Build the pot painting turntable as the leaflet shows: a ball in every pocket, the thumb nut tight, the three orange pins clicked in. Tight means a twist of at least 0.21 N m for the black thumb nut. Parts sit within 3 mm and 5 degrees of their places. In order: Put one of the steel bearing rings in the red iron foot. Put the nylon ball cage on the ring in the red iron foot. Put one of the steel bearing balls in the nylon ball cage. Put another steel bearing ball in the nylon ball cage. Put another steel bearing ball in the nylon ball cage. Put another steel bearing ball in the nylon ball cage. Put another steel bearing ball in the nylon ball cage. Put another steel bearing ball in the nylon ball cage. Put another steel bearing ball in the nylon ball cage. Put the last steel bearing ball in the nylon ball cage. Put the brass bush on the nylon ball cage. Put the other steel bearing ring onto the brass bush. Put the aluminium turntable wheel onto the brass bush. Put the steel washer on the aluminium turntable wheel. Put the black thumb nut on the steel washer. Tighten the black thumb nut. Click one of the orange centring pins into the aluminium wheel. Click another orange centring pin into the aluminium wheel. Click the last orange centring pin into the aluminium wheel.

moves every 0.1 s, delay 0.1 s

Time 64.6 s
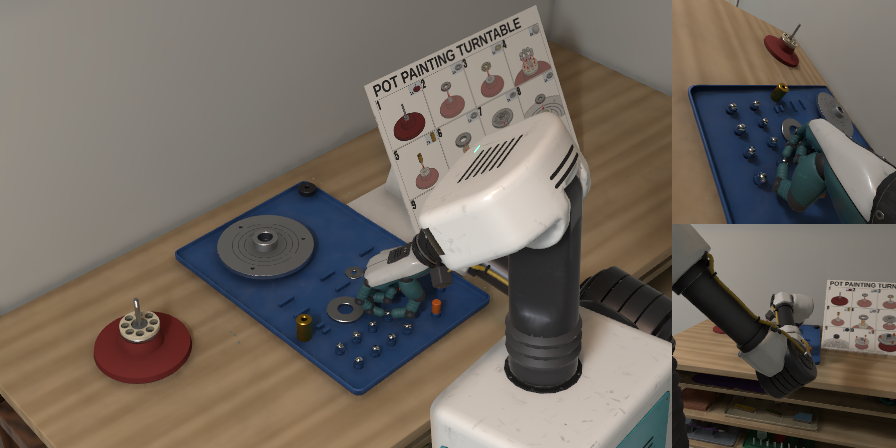C538 R521793572500600500402500519001t518534606i519558608m506544570r490540562l479539556e601759514

R501496498m500500497r500501497l500501498
R501486499m500500497
R500473499
R497458499t500503499i501495498m500501498r500501499l500501499
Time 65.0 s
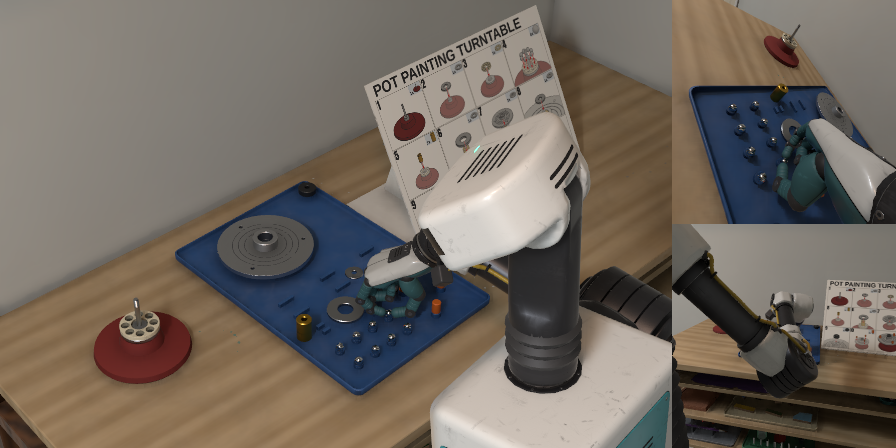C538 R521790572500600500402500519001t518534606i519557608m506544566r490541559l478540554e602756516

R493450499
R482449499
R468455499
R453470500
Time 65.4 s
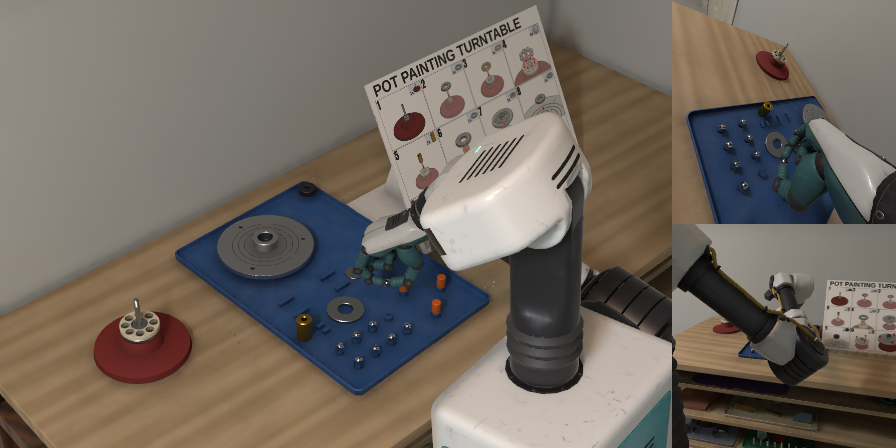C538 R517772572500600500402500520001t518534606i519556608m506545565r490542558l478541553e594754521

R444484501
R440494500
R440497500
R440498499
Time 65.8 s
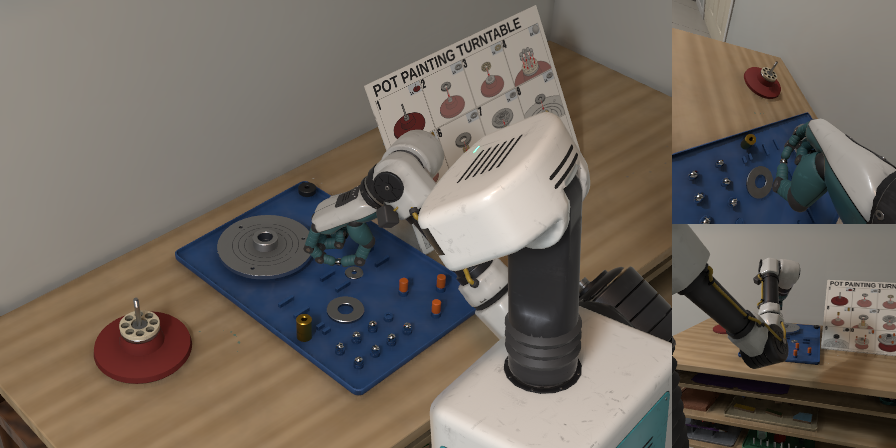C538 R495767572500600499402500519001t518534606i519556608m506545565r490542558l478541553e559759517

R441498500
R441498500501501500500
R440499501
R441499500
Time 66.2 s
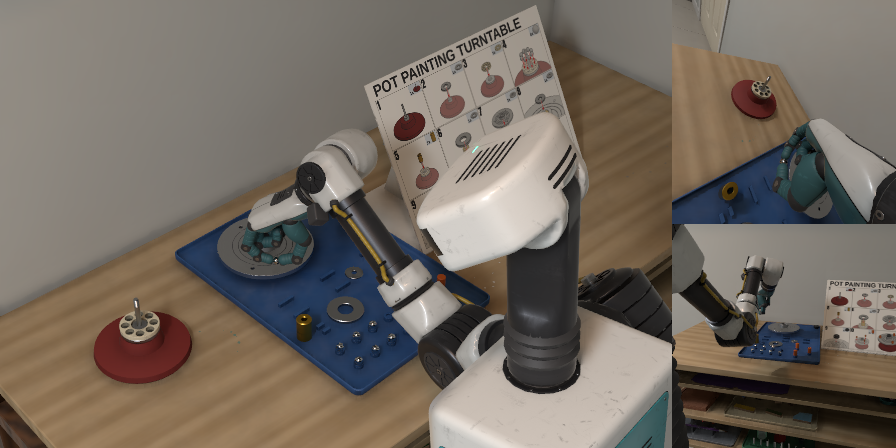C538 R469767573500600499402501520001t518534606i519556608m506545565r490542558l478541553e535751513

R445499500
R456499500
R467499500
R483499501
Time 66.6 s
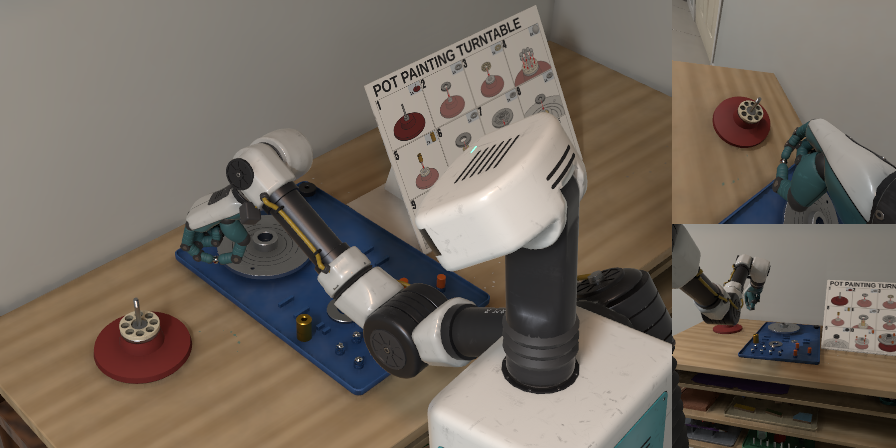C538 R452766573501600499402501520001t518534606i519556608m506545565r490542558l478541553e522740511

R494499500
Rt500504498i500497499
hold
hold
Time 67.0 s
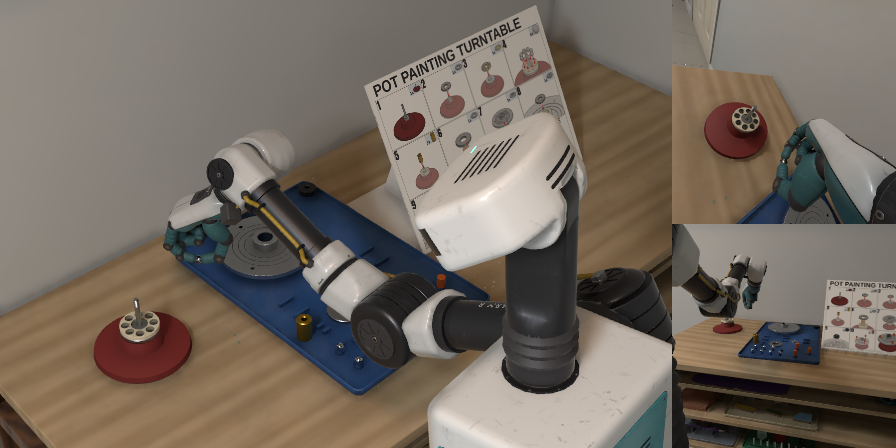C538 R449767573500600500402500520001t518534606i519556608m506545565r490542558l478541553e521739511

hold
B500501501
B503509506
B506522514
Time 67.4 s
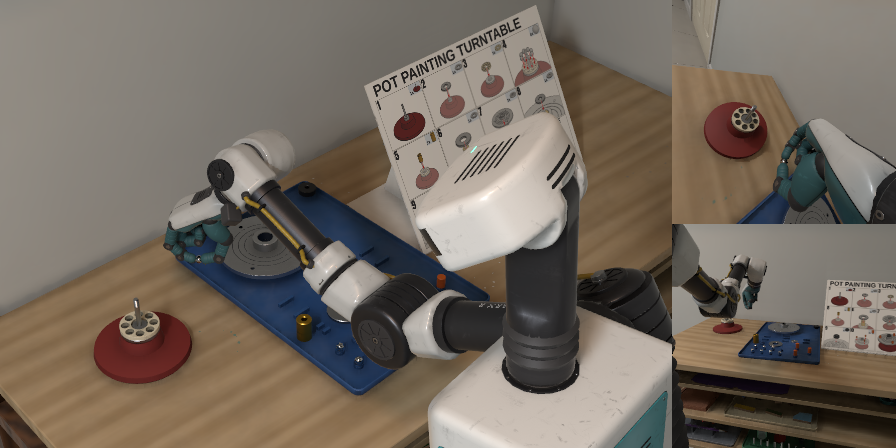C538 R449767573500600500402500520001t518534606i519556609m506545565r490542558l478541553e519739510

B509531520
B509530520
B506518513
hold
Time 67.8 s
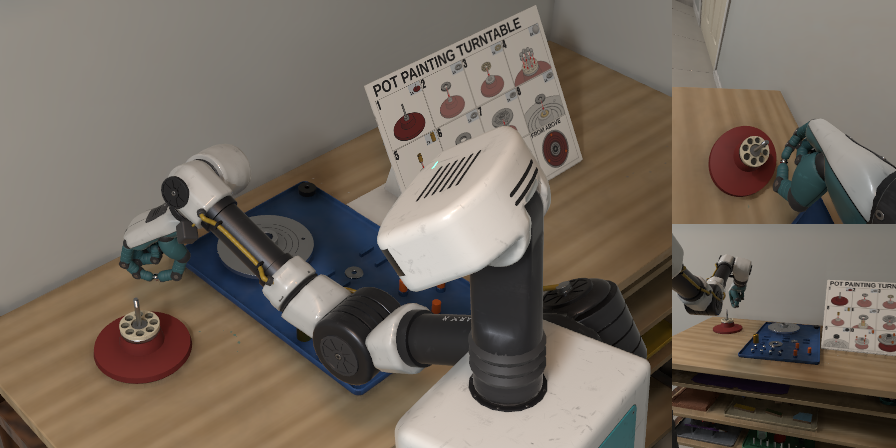C538 R429767559501600500401501515001t518534606i519556609m506545565r490542558l478541553e505739502

hold
hold
hold
hold
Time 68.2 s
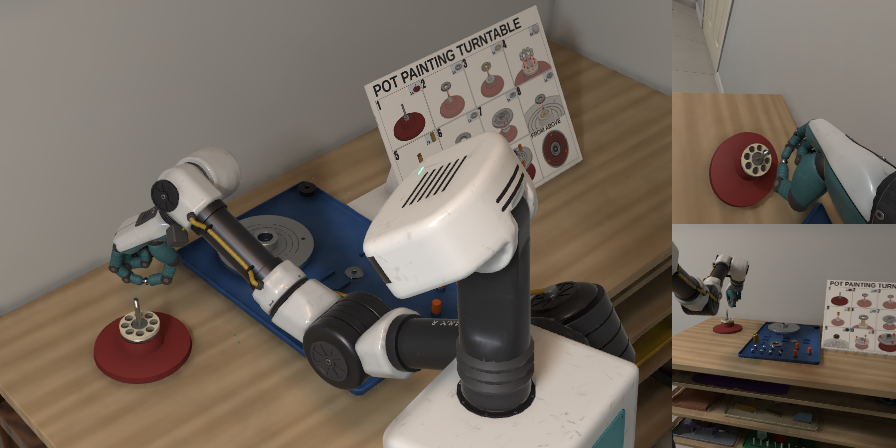C538 R431767561500600500401500515001t518534606i519556609m506545565r490542558l478541553e506739503

hold
hold
hold
hold
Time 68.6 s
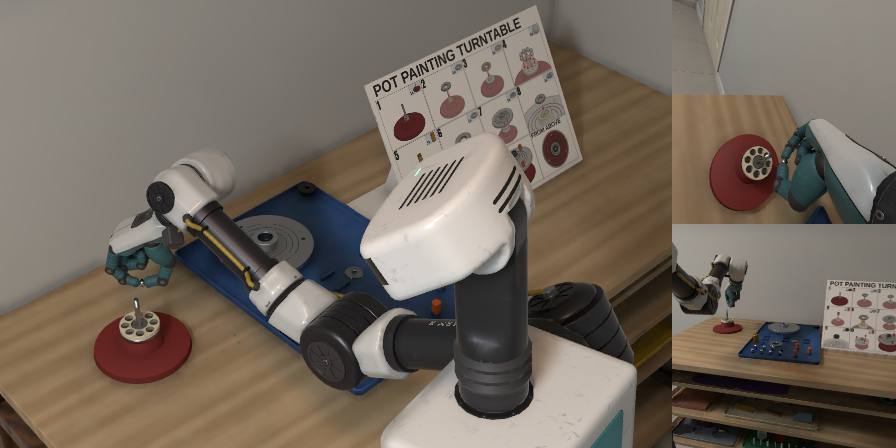C538 R430767560500600500401500514001t518534606i519556609m506545565r490542558l478541553e506739502

hold
hold
hold
hold
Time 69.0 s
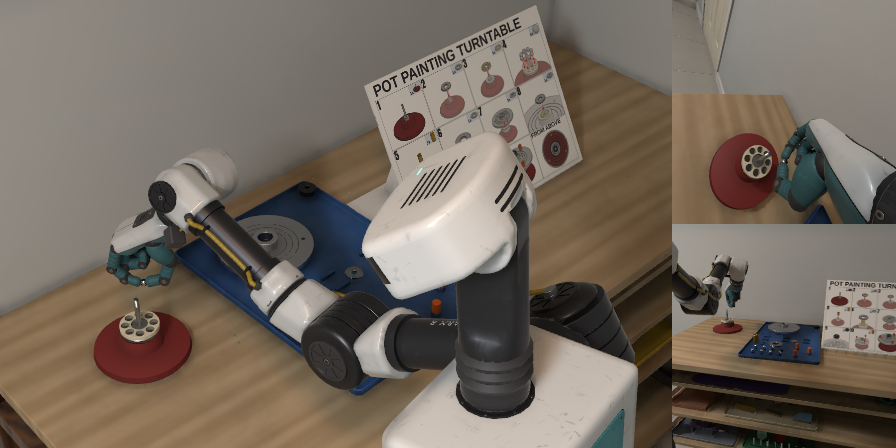C538 R430767560500600500401500514001t518534606i519556609m506545565r490542558l478541553e506739502

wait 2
R501500499
R501509499
R501520498
R501528498
R500528499
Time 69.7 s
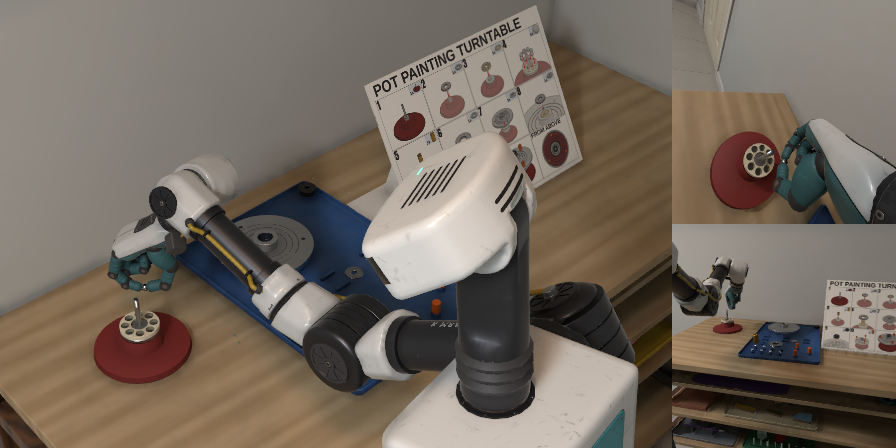C538 R430772560500600500401500514001t518534606i519556609m506545565r490542558l478541553e507741502

R500524499
R500518499
R500510498
hold
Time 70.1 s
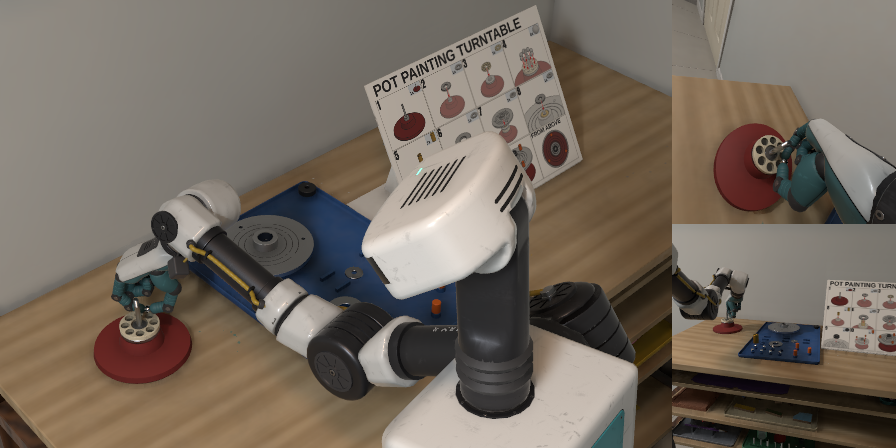C538 R430782560500600500401500514001t518534606i519556609m506545565r490542558l478541553e508743501

hold
hold
R501499499t500502499i500498499
Rt500501500i500499500
Rt500498500i500502500
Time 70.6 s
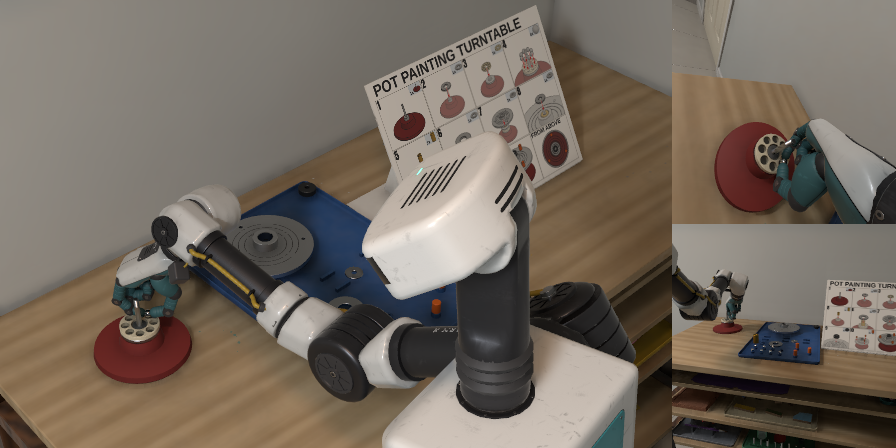C538 R430782560500600500401500514001t518534606i518556608m506545565r490542558l478541553e508743501

Rt500495500i500504500
Rt500492500i499510499m500500502r500500502l500500501
Ri499510499m500499505r500500503
Rt500499500i499509499m500499507r500500504l501497503
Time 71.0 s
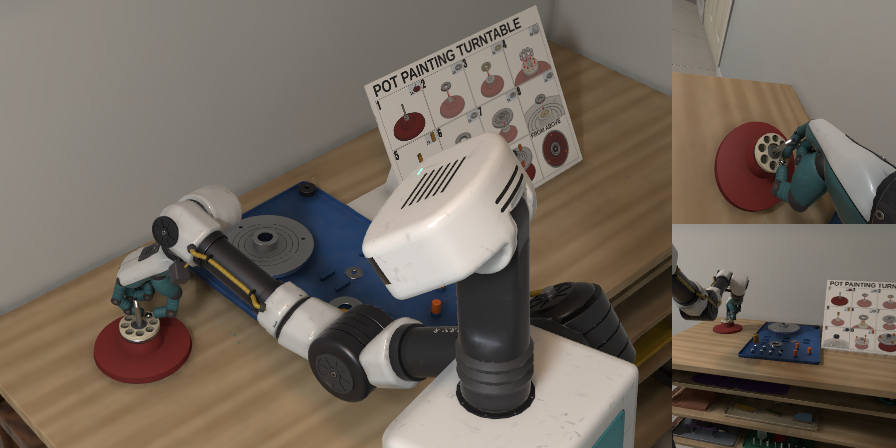C538 R430782560500600500401500514010t517528606i518562608m506545566r490542559l478541553e508743501

Rt500502500i499503500l501498503
Ri500499501m500500504l501499503
Ri500497501r500500502l500500502
R503498498m500500502l500500502
